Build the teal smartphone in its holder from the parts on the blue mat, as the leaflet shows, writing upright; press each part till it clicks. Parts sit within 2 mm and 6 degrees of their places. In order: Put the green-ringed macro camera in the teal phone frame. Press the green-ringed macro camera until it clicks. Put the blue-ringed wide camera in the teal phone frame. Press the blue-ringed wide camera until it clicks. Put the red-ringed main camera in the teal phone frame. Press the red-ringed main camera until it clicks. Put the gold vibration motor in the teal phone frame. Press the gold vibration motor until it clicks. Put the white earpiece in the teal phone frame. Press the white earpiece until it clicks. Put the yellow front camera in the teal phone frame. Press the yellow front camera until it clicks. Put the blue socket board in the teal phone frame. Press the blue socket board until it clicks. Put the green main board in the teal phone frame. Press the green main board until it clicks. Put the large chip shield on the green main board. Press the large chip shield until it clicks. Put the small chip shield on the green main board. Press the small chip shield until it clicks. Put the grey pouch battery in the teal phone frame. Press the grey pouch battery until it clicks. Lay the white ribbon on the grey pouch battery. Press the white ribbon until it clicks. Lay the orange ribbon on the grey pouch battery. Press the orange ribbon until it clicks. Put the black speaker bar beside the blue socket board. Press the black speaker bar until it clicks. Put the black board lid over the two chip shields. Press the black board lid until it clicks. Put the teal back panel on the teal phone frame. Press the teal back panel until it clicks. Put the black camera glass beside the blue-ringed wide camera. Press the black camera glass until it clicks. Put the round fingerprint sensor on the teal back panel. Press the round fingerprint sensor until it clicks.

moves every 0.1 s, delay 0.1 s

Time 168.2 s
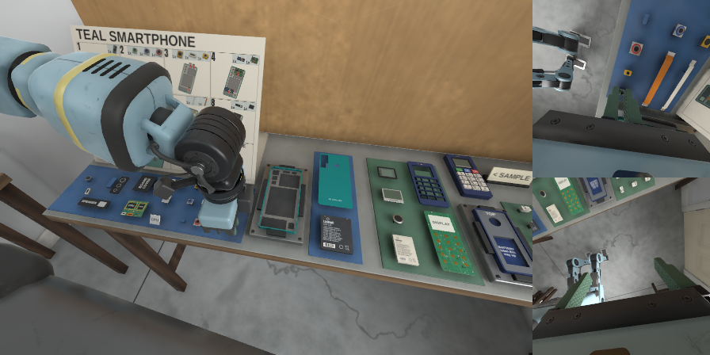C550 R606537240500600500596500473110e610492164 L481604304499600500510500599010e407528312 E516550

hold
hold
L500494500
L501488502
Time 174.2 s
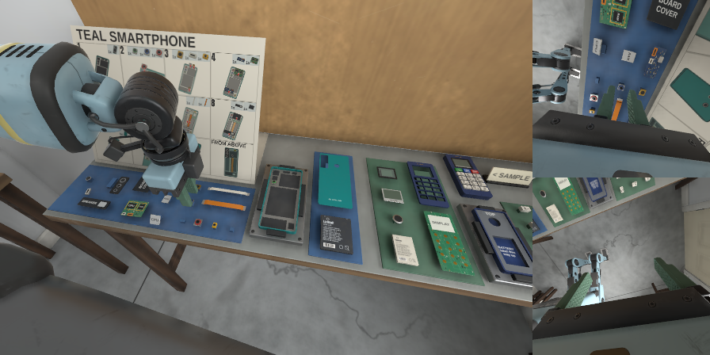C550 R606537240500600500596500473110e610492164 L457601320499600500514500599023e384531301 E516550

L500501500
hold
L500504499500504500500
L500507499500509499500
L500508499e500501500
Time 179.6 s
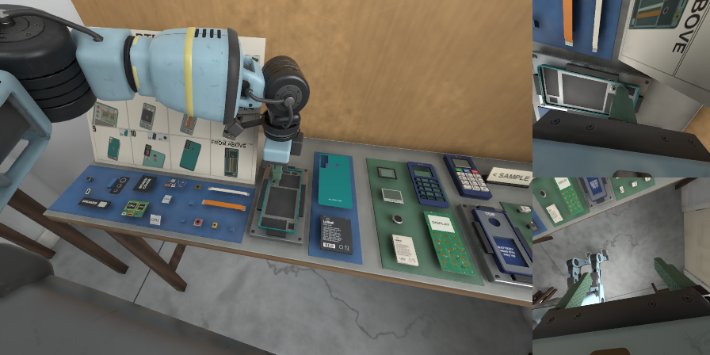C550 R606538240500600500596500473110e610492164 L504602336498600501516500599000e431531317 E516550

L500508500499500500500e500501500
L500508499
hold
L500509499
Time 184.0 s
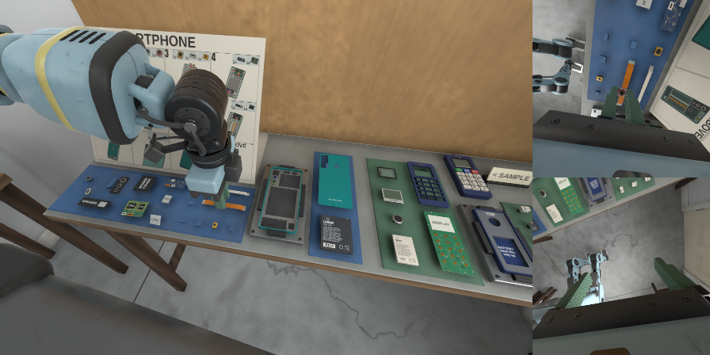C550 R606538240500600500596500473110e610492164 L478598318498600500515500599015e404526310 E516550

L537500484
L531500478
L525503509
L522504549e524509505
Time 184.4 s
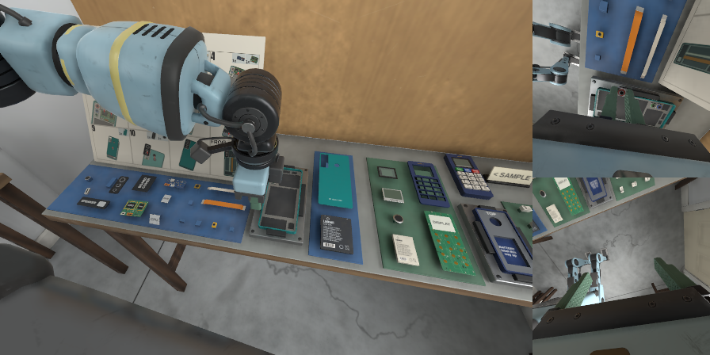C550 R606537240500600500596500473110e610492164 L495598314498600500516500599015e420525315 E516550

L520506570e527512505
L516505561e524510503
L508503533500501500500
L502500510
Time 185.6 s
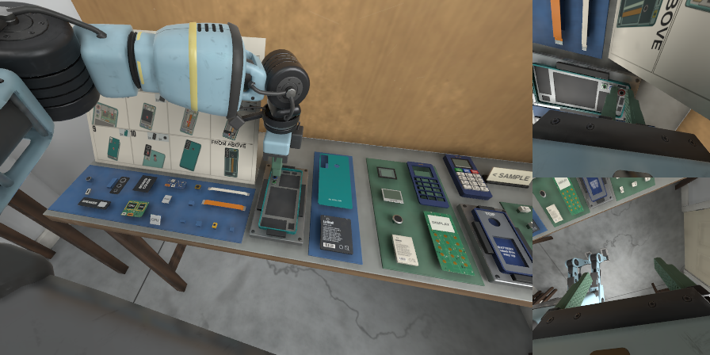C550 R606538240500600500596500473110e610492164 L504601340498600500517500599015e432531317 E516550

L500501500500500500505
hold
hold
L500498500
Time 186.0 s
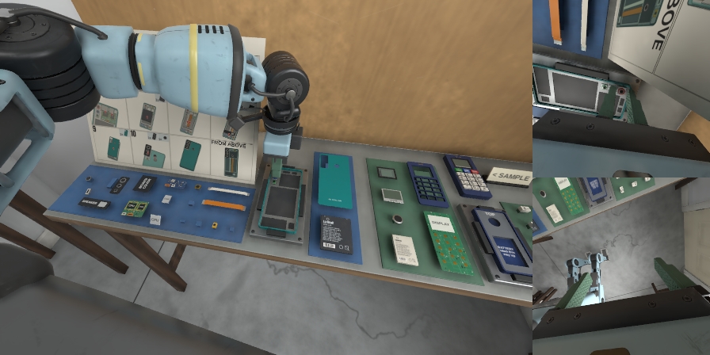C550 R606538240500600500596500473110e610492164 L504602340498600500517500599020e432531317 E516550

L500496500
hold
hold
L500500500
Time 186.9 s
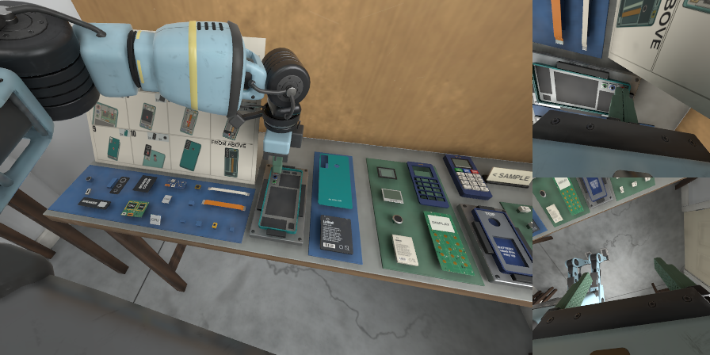C550 R606538240500600500596500473110e610492164 L504601340498600500516501599000e433531317 E516550

L501503500500500500500
L500504500
L500504500
L500505500
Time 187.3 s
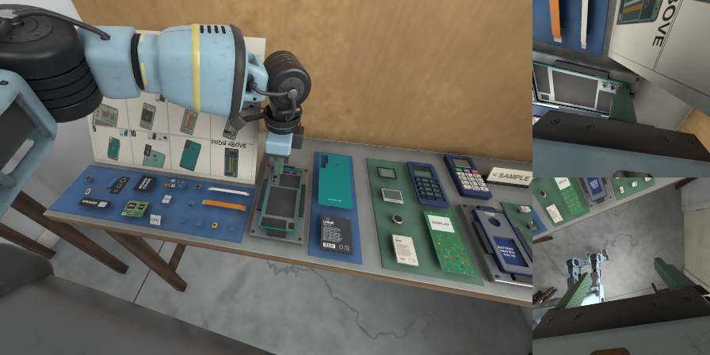C550 R606538240500600500596500473110e610492164 L505602340498600500516501599000e433531317 E516550

L500506500
L500508500
L500509499
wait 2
L500499499
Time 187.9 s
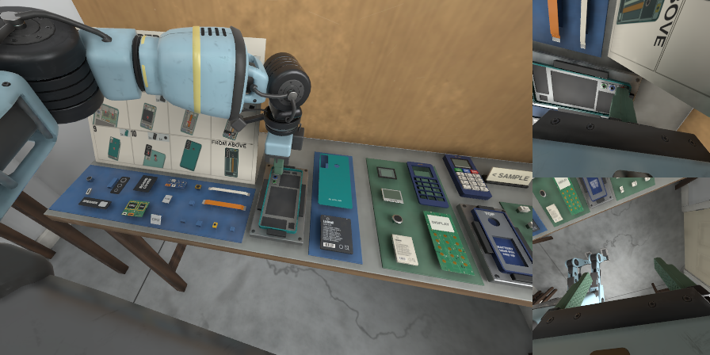C550 R606538240500600500596500473110e610492164 L505602341498600500516500599000e433532317 E516550

L498491495499500500522
L490489473
L479493449e470486496
L474496437e470487495
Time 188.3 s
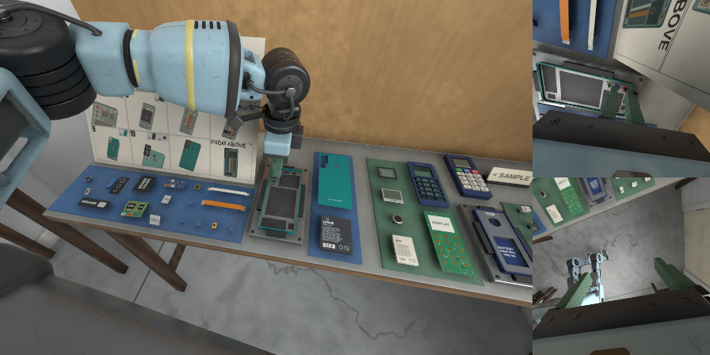C550 R606538240500600500596500473110e610492163 L502600332498600499516501599022e426528316 E516550

L473497438e471488494
L467498475
L458500520500499500500
L451500544
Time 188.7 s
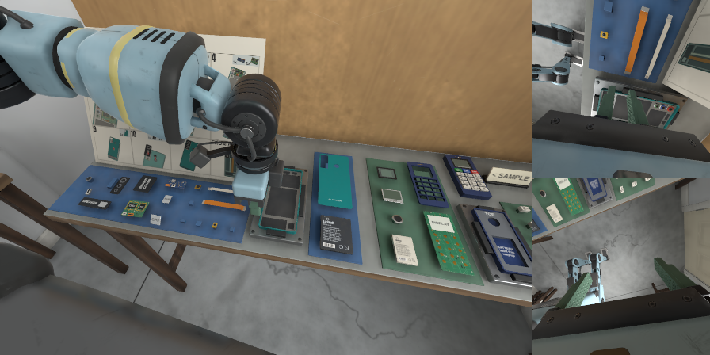C550 R606538240500600500596500473110e610492164 L489598316499600500516500599022e411526313 E516550

L450501543e459507487
L451500528e460503484
L455500510e462502482
L463505501
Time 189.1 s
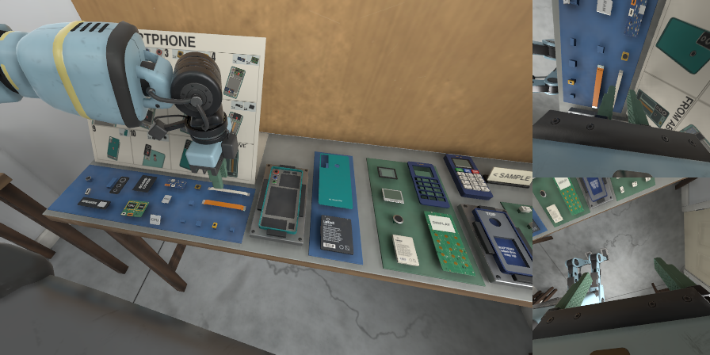C550 R606537240500600500596500473110e610492163 L467598331499600500515501599022e393528306 E516550

L476510498500499500500
L488508498
L496504499
hold
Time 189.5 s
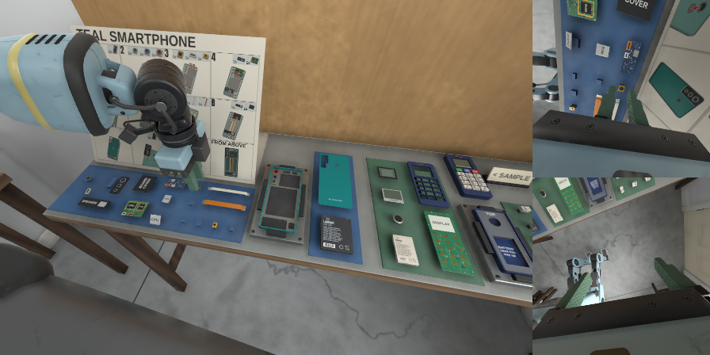C550 R606537240500600500596500473110e610492163 L458601330499600500514501599022e388530303 E516550

hold
L500503501500501501500
L500507501
L500508500500501500500
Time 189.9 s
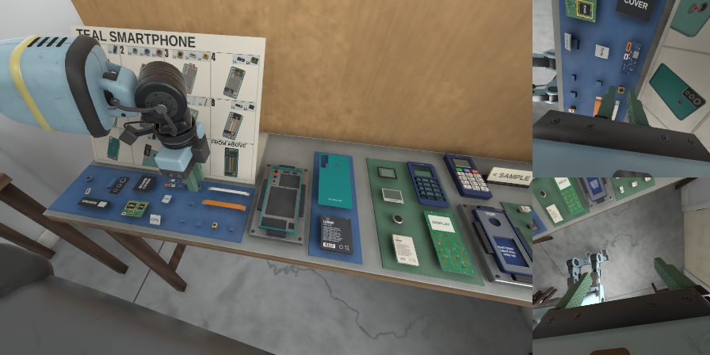C550 R606537240500600500596500473110e610492164 L458603330498600499515501599022e388531303 E516550

L500506500
L500503500
hold
hold
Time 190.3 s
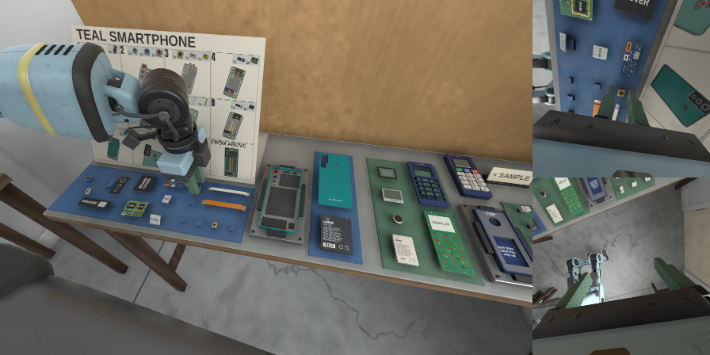C550 R606537240500600500596500473110e610492164 L458604330499600500516501599022e388531304 E516550

L500500500500500500494
hold
L500500500500500500494
L500500500500500500494
L500500500500500500496
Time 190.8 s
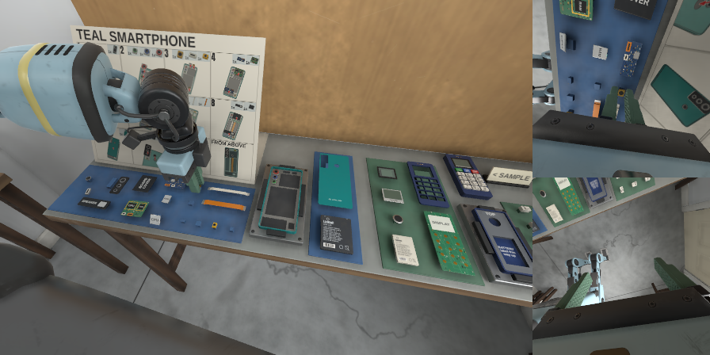C550 R606537240500600500596500473110e610492164 L458604330499600500516501599011e388531304 E516550

hold
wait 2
L500495500
L502489499500502500500
L511485495500510500500
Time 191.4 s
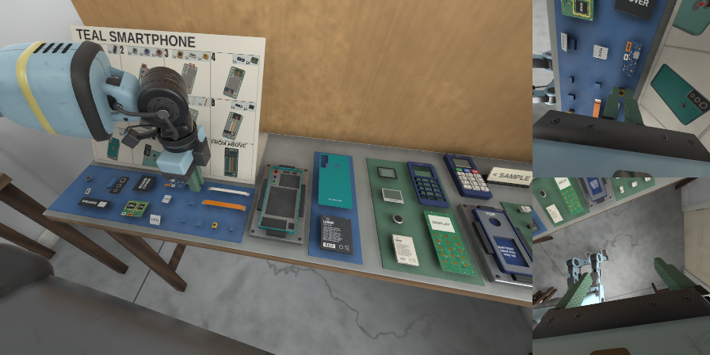C550 R606537240500600500596500473110e610492164 L458602330499600500517501599011e388531303 E516550

L522486489500520500500
L536492482500531500500e528492514
L547497477500540500500e539492518
L552500475500545500500e545496519
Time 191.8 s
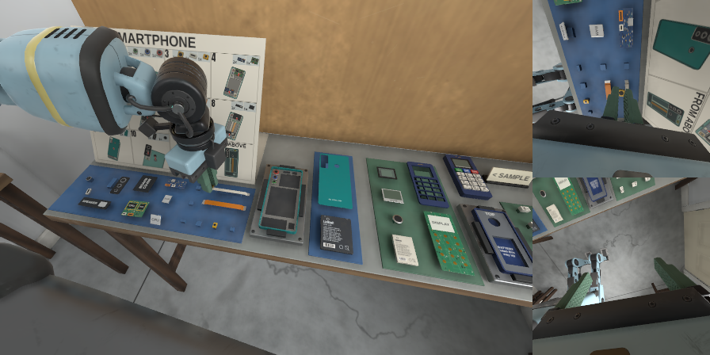C550 R606538240500600500596500473110e610493164 L470599325499600500550501587011e395529307 E516550

L551501474499546500500e548500517
L552500474499546499500e549499514
L551500475499544499500e549501511
L548500476499542500500e548502508
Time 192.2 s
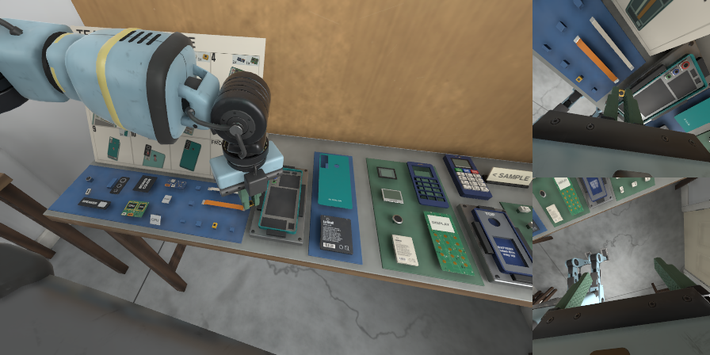C550 R606538240500600500596500473110e610492164 L496599312499600500596501528011e420528315 E516550

L542501480500537500500e544501504
L531504485500527499500
L520506491500518499500
L509505496500509500500
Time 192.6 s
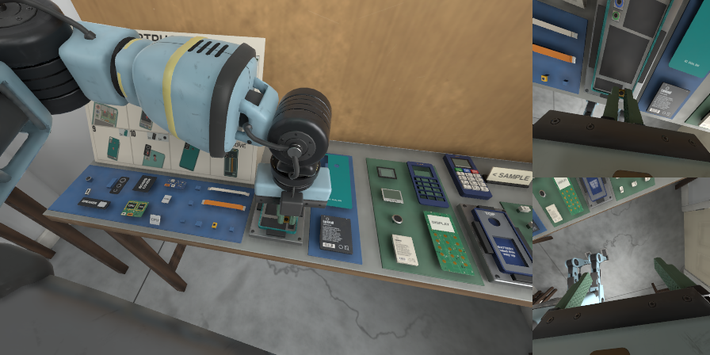C550 R606538240500600500596500473110e610492164 L509600306499600500599501489011e433528316 E516550

hold
hold
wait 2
L500502500
L501503500501499499500
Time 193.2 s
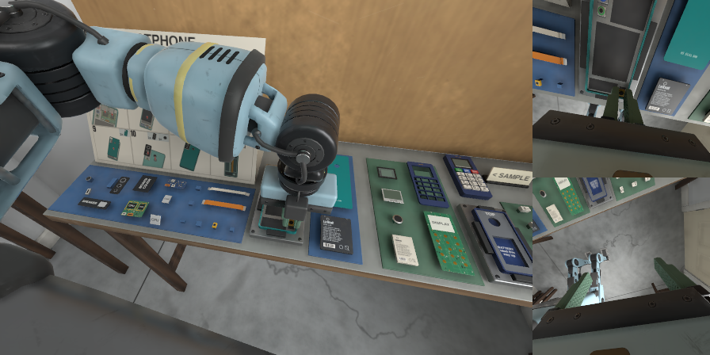C550 R606538240500600500596500473110e610492164 L510601305498600500599502484011e436529317 E516550

L501503499
L500502500501500500500
hold
L500501500500500500504
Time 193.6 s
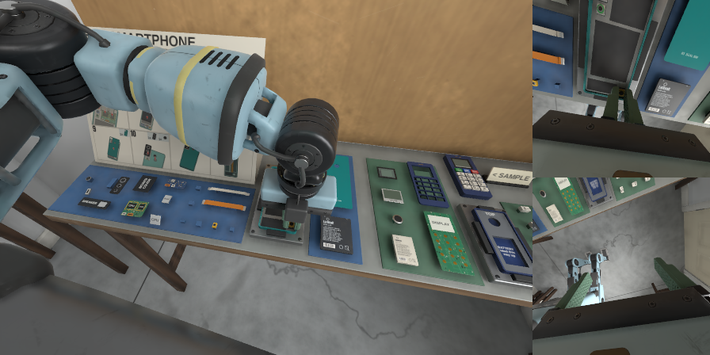C550 R606538240500600500596500473110e610492164 L510602305499600501599501484011e436529317 E516550

hold
hold
hold
L500500500
L500498500
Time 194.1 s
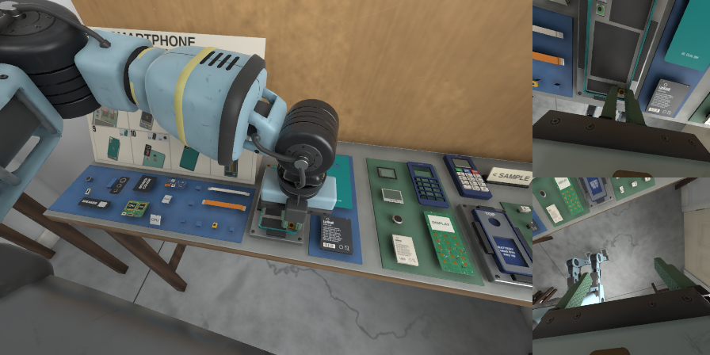C550 R606538240500600500596500473110e610492164 L510602305499600501599501484015e436530317 E516550

L500497500
L500497500
hold
hold
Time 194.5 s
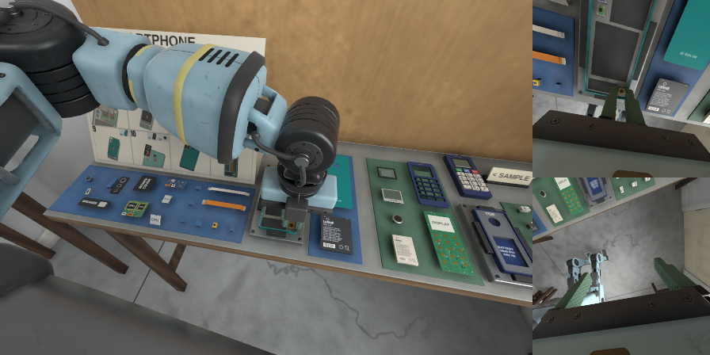C550 R606538240500600500596500473110e610492164 L510601305499600501599501484015e436529317 E516550

hold
L499500501500500500485
L498500501
L498502501
L499505500
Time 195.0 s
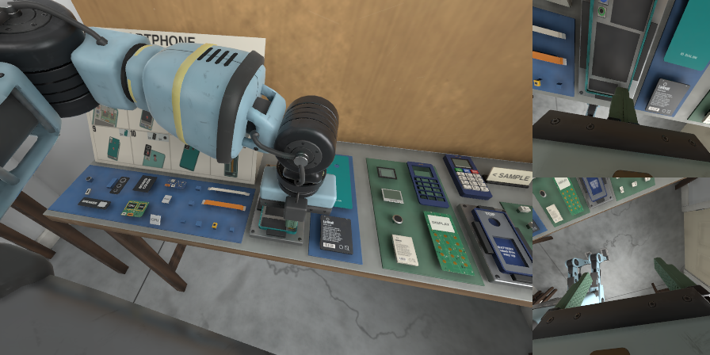C550 R606538240500600500596500473110e610492164 L510601305499600501599501484000e435529317 E516550

L500505500
L500504500
L500504500
L500506500
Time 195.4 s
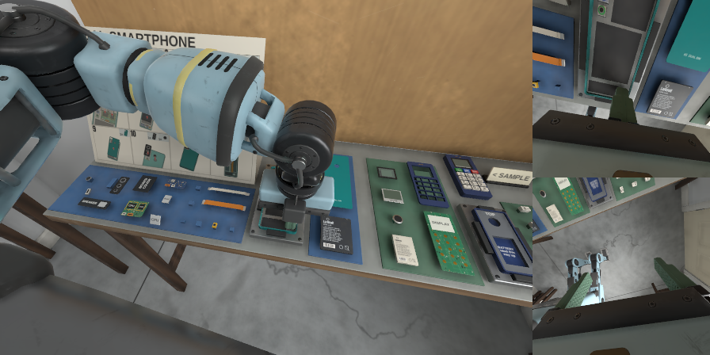C550 R606538240500600500596500473110e610492164 L510603306499600501599501484000e436530317 E516550

L500507500
L500508500
hold
hold
L500498500
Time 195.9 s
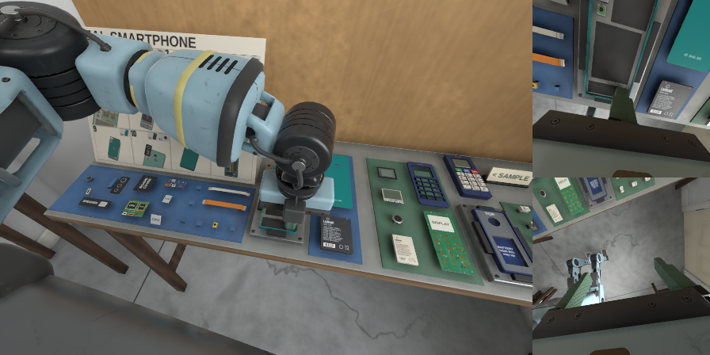C550 R606538240500600500596500473110e610492164 L510603306499600501599501484000e436530317 E516550

L497489500500500501518
L487487502
L474491505500499500500
L457496509500497500500e456494496
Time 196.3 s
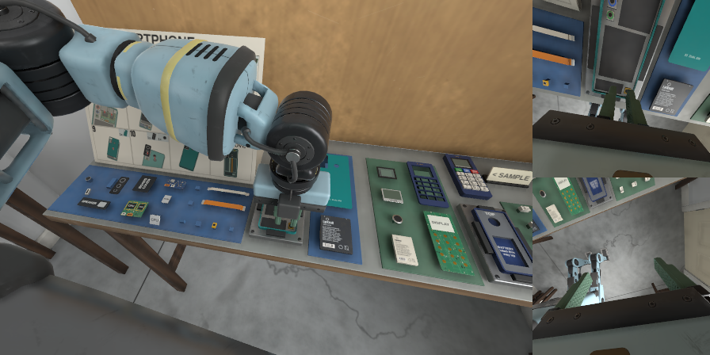C550 R606538240500600500596500473110e610492164 L504599307499600501599502485018e429528317 E516550

L444499512500496500500e441497492
L438500512500496500500e434502487
L439500512500496500500e438504482
L439501512500496500500e439504476
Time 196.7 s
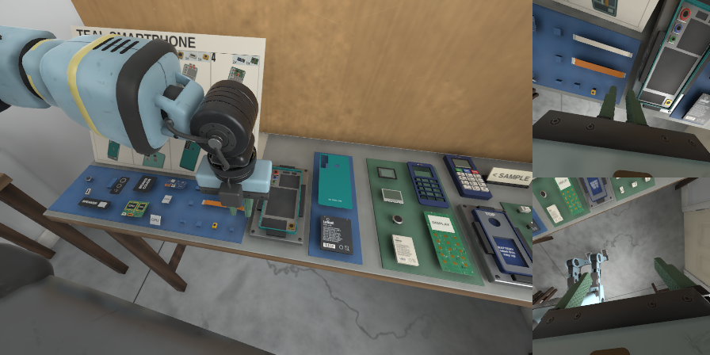C550 R606538240500600500596500473110e610492164 L479599311499600501600501491018e404529311 E516550

L439500513500496500500e441506471
L438501512500497501500e445509467
L438500513500497501500e446509462
L439500512500496500500
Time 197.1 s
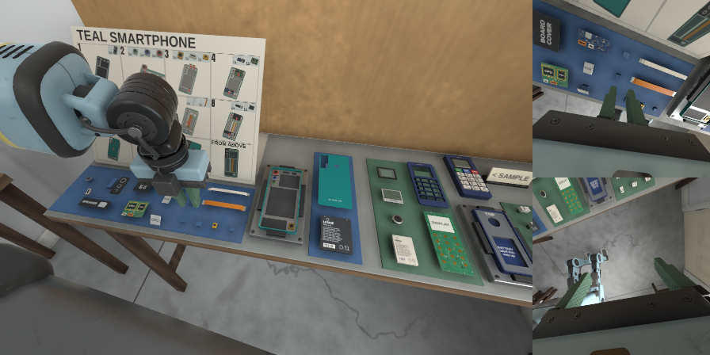C550 R606538240500600500596500473110e610492164 L452599317499600501600501496018e379532296 E516550

L440499513500496500500
L439500513500496501500
L439500513500496501500
L439500513500496501500
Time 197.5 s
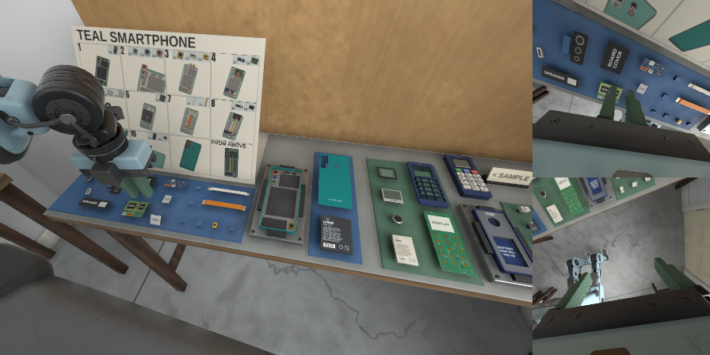C550 R606538240500600500596500473110e610492164 L426599322499600501600501502018e362539278 E516550

L439500513501496501500
L444500512501496500500
L450502510500497500500
L464509508500498501500
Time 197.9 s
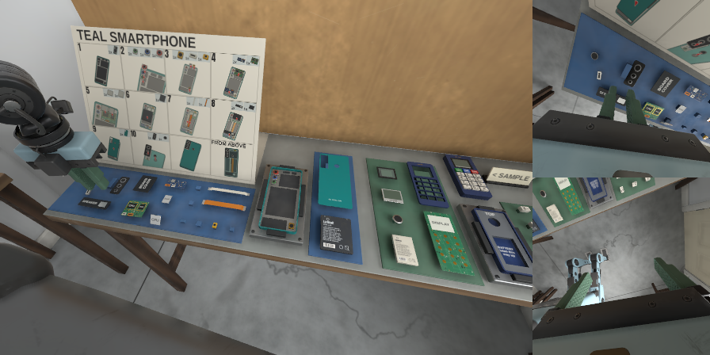C550 R606538240500600500596500473110e610492164 L404599326500600501600500507018e356543266 E516550

L477515505
L490512503
L497505501
hold
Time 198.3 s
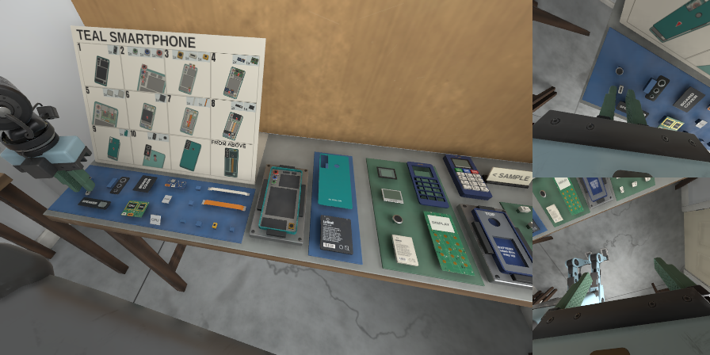C550 R606538240500600500596500473110e610492164 L395604328499600501600501508018e355544261 E516550

hold
hold
L500504500499499500500
L499508501498499499500
L499508501
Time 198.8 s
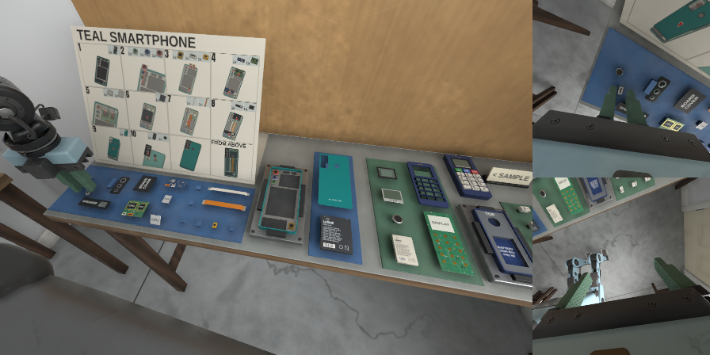C550 R606538240500600500596500473110e610492164 L395605328499600500600501509018e355544262 E516550

L500506500
L500504500
L500502500
hold
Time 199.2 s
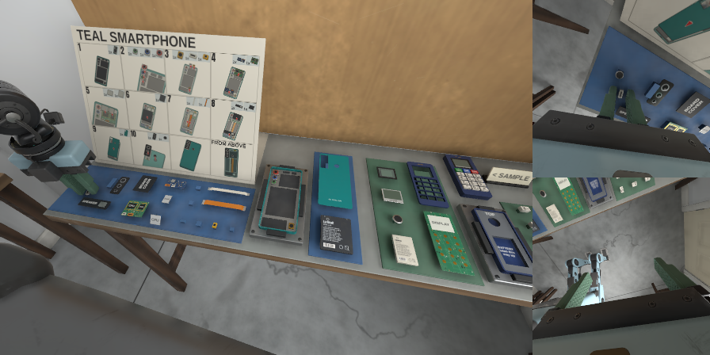C550 R606538240500600500596500473110e610492164 L395607328499600499600501509018e355544262 E516550

L500500500500500500494
hold
L500500500500500500496
hold
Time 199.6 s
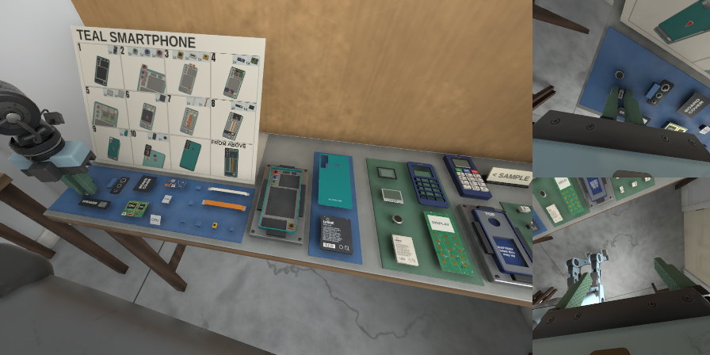C550 R606538240500600500596500473110e610492164 L395607328499600499600501509007e355544262 E516550

L500500500500500500497
hold
hold
L500491500500500500509
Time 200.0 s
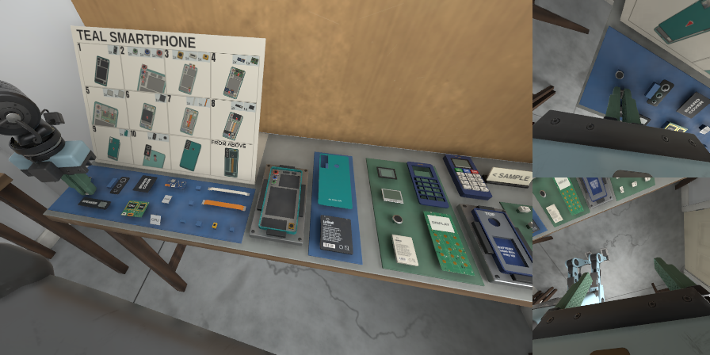C550 R606538240500600500596500473110e610492164 L395607328499600499600501509006e355544262 E516550

L502482500500499500500
L513480501500495500500
L526484502500491500500
L543491505500486500500
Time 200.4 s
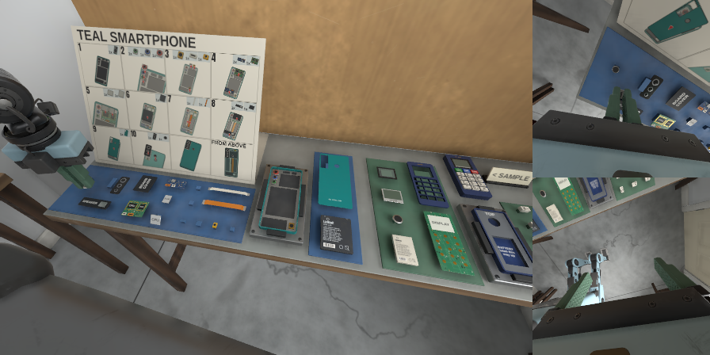C550 R606538240500600500596500473110e610492164 L398600328500600499599501514007e355544263 E516550

Re500500501 L556497506500482500500e519485538
L561500506500480500500
L561499505500479500500
L562501502500479499500
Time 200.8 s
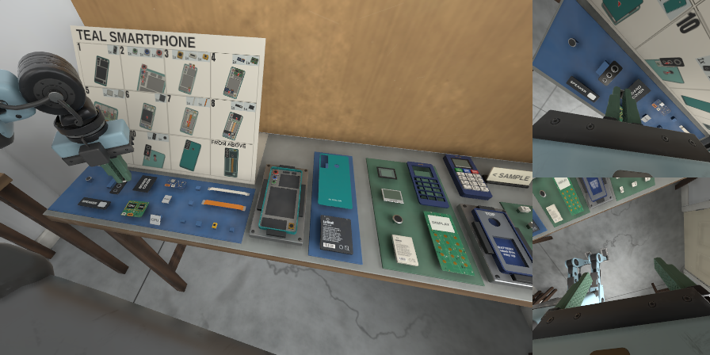C550 R606538240500600500596500473110e610492164 L422599331499600500592501539007e362538278 E516550

L561500501500480499500e534486538
L561500498500479499500e539485537
L559500496500479500500
L558500493500479500500
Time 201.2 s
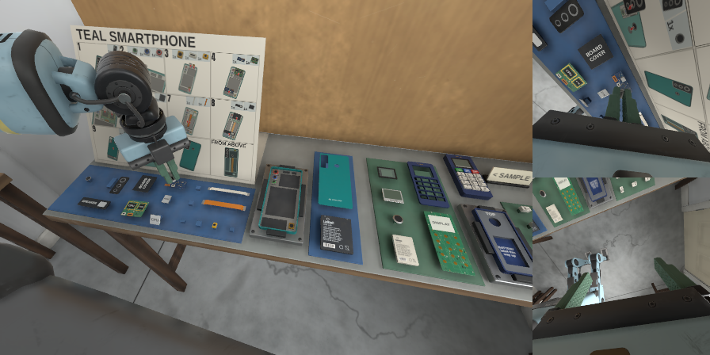C550 R606537240500600500596500473110e610492164 L448598331499600500576501565007e378532296 E516550

L558500490500479500500
L558500488501479499500e548493525
L559500487501479499500e551493522
L558500489500480500500e554494519
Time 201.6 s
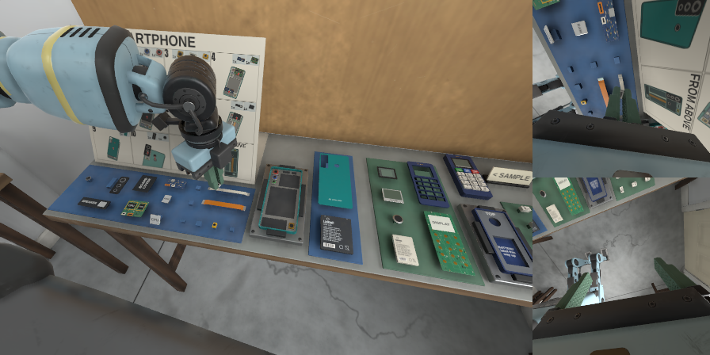C550 R606537240500600500596500473110e610492164 L477599326499600500549500587007e403528311 E516550

L558500492500480500500e555495515
L556500502500481500500
L551500514500483500500
L542503535500487499500
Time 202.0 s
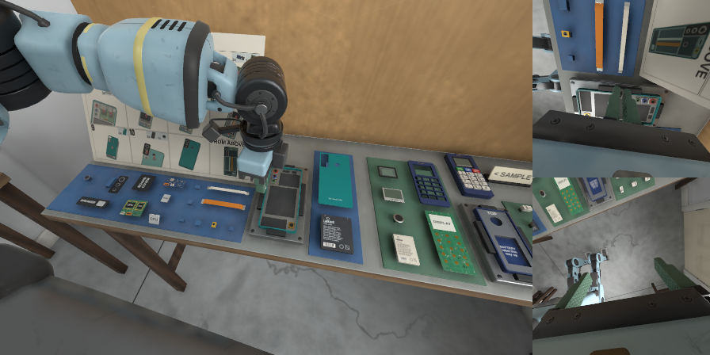C550 R606536240500600500596500473110e610492164 L498598326498600500526501597007e421526315 E516550

L531506549500492499500
L517505537
L505502515
hold
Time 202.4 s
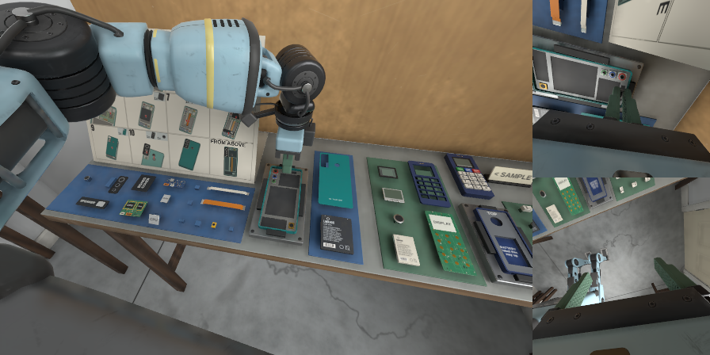C550 R606537240500600500596500473110e609492163 L510600340498600499516501599007e438531316 E516550

hold
hold
hold
L499500501
